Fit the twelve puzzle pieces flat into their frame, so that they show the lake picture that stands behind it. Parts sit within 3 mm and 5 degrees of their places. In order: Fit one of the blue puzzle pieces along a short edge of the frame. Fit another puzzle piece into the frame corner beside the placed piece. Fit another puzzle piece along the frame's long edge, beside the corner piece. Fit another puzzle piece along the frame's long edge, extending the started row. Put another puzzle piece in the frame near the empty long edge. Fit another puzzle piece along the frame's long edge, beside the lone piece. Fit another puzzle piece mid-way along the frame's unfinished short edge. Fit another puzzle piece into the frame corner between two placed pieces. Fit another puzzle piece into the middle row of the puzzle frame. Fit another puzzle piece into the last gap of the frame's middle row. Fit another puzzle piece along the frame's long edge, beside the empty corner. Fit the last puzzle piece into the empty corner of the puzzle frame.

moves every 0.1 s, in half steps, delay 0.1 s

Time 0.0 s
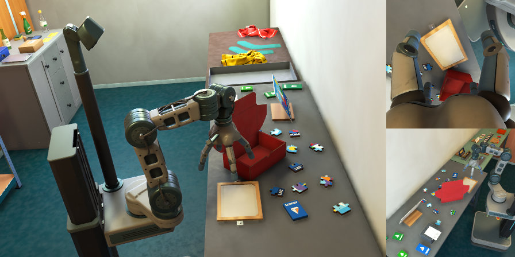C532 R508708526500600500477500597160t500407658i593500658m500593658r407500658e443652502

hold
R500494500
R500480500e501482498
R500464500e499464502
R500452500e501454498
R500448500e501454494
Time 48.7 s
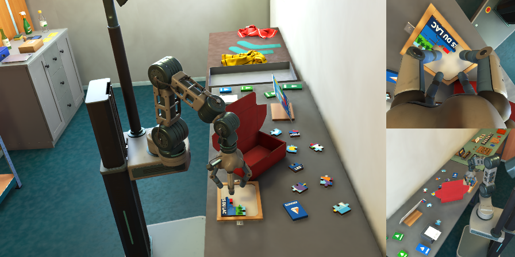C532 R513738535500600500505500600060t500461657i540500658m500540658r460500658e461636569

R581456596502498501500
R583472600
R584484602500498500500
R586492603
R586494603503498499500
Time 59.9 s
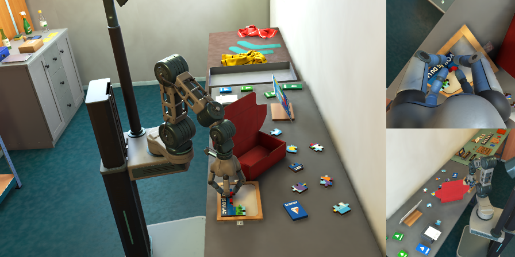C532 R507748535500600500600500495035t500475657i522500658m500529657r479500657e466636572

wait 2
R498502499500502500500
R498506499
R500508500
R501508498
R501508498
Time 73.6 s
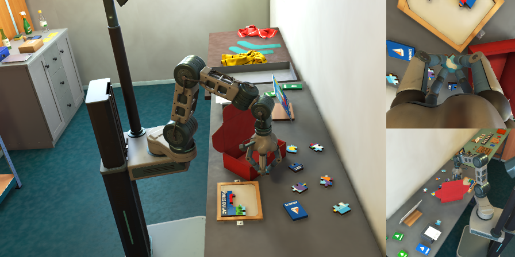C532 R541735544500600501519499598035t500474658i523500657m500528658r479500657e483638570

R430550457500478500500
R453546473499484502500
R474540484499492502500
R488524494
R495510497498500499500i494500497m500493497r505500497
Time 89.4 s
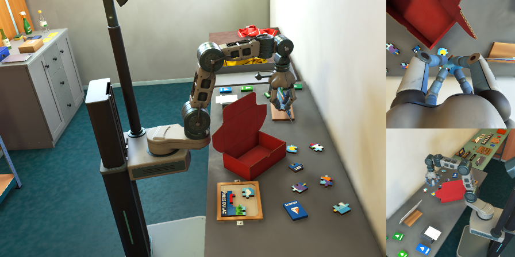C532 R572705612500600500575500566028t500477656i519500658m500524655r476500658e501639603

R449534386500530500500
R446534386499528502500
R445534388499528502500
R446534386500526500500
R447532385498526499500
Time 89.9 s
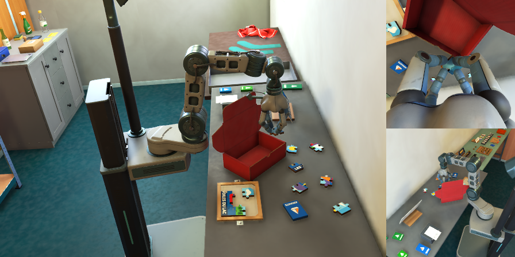C532 R557716579500600501591500541028t500477656i519500658m500524655r476500658e486636589

R447536385497526501500
R447540389499526502500
R442548395500526500500
R437554400500526500500
R433560407497526501500
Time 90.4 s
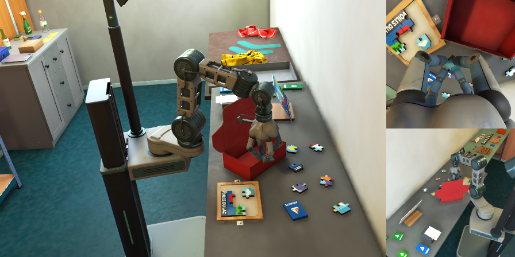C532 R544726551500600501598500520028t500477656i519500658m500524655r476500658e482637581

R434564414497526501500
R441562427500524500500
R450556440500520500500
R467548460498512499500
R480540478498506499500
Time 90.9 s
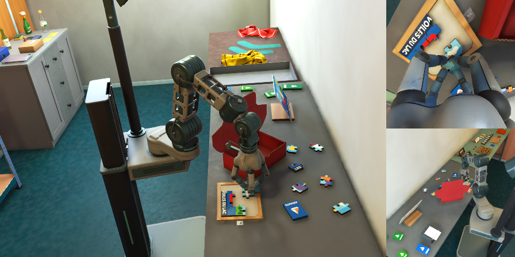C532 R526743529500600501600500497028t500477656i519500658m500524655r476500658e482638568

R491524491
R497510496499502502500
hold
R500500500
hold
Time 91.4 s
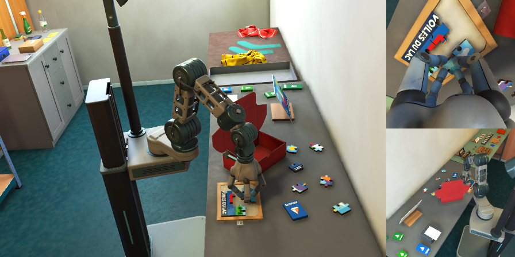C532 R525748527500600500600500495028t500477656i519500658m500524655r476500658e483639566

R500500500
R500500500
hold
R500498500
R506482501
R516466504
R542460510
R570464516
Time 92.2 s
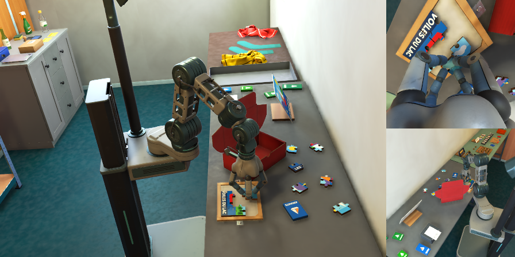C532 R527743527500600500600500495028t500477656i519500658m500524655r476500658e482638567

R586484517
R587506518
R579526516
R570538514
R543544509499500497500
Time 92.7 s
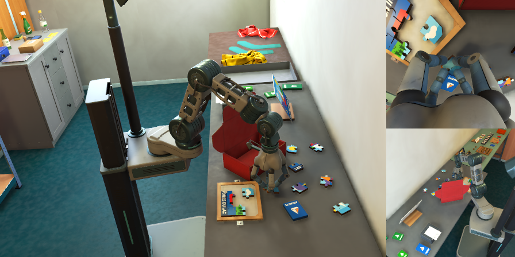C532 R550745532499600500600501495028t500477656i519500658m500524655r476500658e499644567

R514542503
R501532498
R499522497
hold
hold
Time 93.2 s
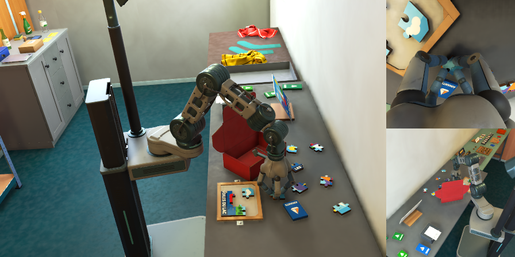C532 R552752532500600500600500495028t500477656i519500658m500524655r476500658e503646565

R499500502
hold
hold
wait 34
Rt500499500i494500497m500501500r508500496
Rt500496500i501500498m500503501r502500497
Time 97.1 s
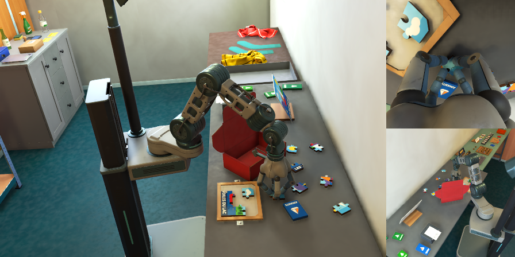C532 R552752532500600500600500495028t500478656i519500658m500524655r476500658e502646565

Rt500492501i509500499m500507502r495500499
Rt500492501i512500500m500507502r491500500
Rt500494501i511500501
hold
R500498500m500503501
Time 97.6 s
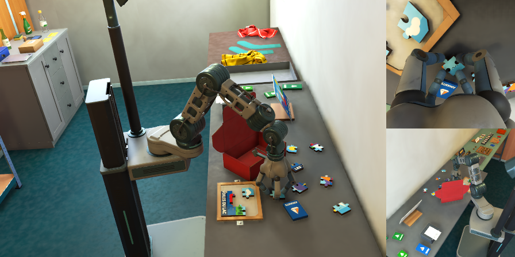C532 R552752532500600500600500495043t500469657i531500657m500530657r469500657e502646565

hold
R500492500
R500480500m500500501
R500476500m500499500
R500484500m500499500
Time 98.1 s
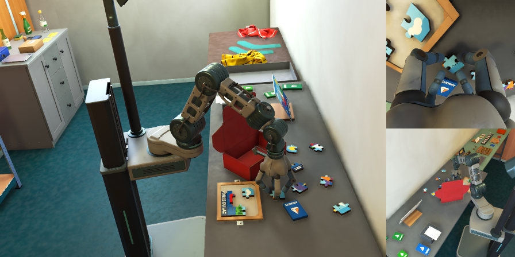C532 R552749532500600500600500495046t500468657i532500658m500533658r468500658e502645565

R500494500
hold
hold
R507512499
R513522498
R510524498
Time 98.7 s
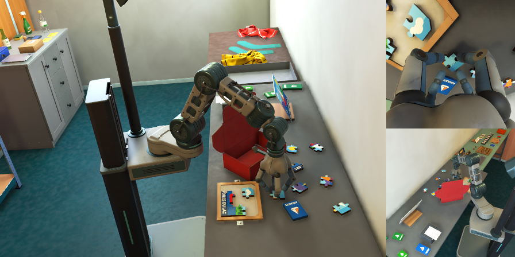C532 R553749532500600500600500495045t500468657i532500658m500532658r468500658e502645566

R503518499
R500510500
hold
hold
Rt500504501i494500500m500494500r505500500
hold
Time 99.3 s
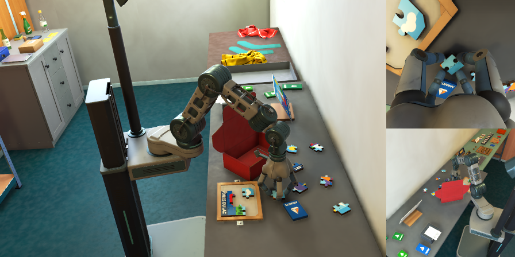C532 R554753532500600500600500495045t500468657i532500658m500532658r468500658e504647564

Rt500505500m500498500r505500500
Rt500507499i494500500m500500499r505500500
R500504500t500507499i494500500r505500500
Rt500506500r505500500
Rt500505500i494500500m500501500r505500500
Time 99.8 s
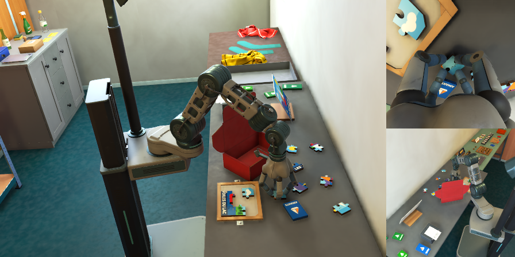C532 R554753532500600500600500495035t500475657i525500658m500529657r475500658e504647564

Rt500499500i493500499r506500500
Ri494500500r505500500
Rt500503498i497500498m500497499r503500498
Rt500507498i492500496m500493498r507500496
Rm500492498r508500496
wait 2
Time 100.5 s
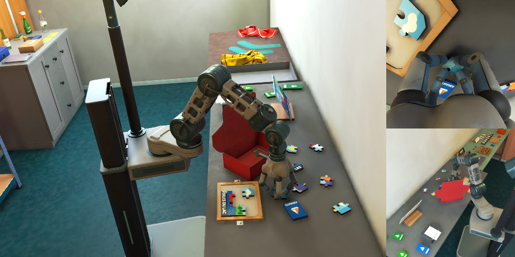C532 R554752532500600500600500495035t500477658i521500658m500530658r478500658e504647564

R500496500
R498484499
R485464494e472486501
R466448491
R432450487
R405462484
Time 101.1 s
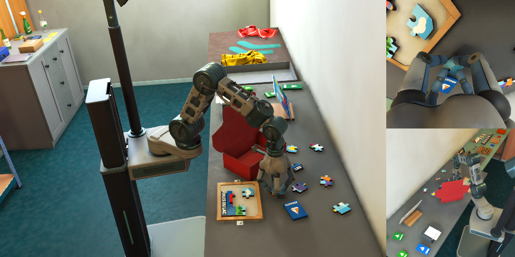C532 R549744531500600500600500495035t500477658i521500658m500531658r478500658e494642566

R393486480
R397512481
R428532487
R462536496
R485526499
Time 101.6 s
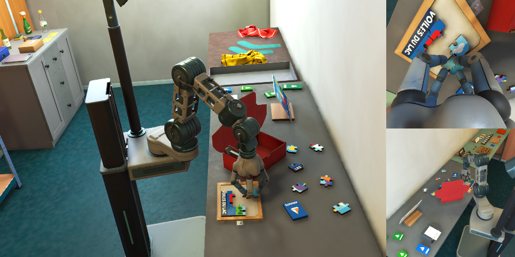C532 R525745527501600500600499495035t500477658i521500658m500531658r478500658e481639566

R494512499
R496504498
hold
hold
hold
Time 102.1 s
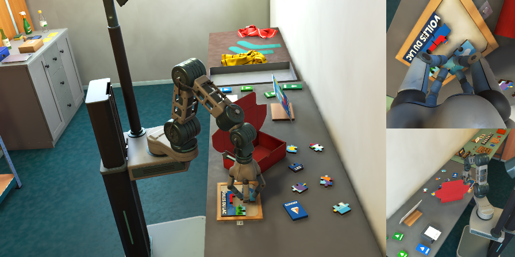C532 R524748526500600500600500495035t500477658i521500658m500531658r478500658e482639565

R500500500
R498502499
R498504499
R498506499
R500508500
R500508500
R501506498
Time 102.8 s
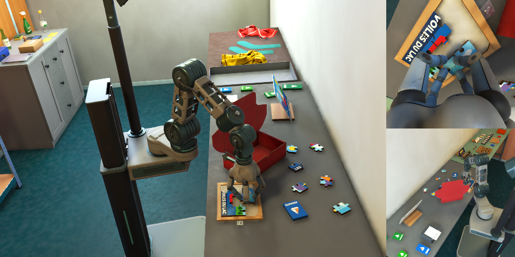C532 R523750526500600500600500495035t500477658i521500658m500531658r478500658e482639565

R500504496
hold
R500500500500502500500
hold
R502500501500500500500
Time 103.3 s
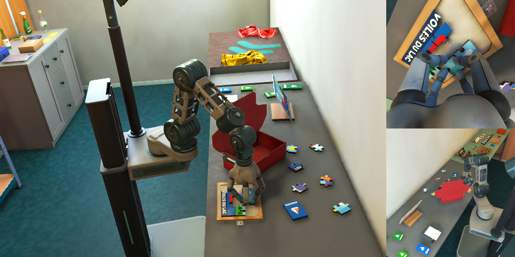C532 R523750526500600500600500494035t500477658i521500658m500531658r478500658e483639564

hold
R501500503
R503498508
R504498513
R507500517
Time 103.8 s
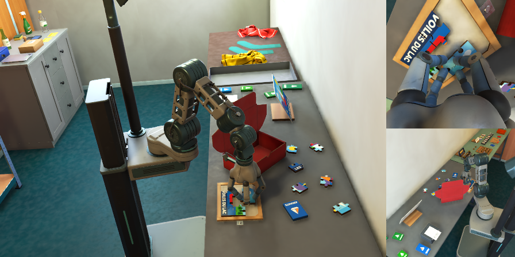C532 R524750527500600500600500494035t500477658i521500658m500531658r478500658e483639565

R508500520
R507500522
R503500520
R502500517
R501500512
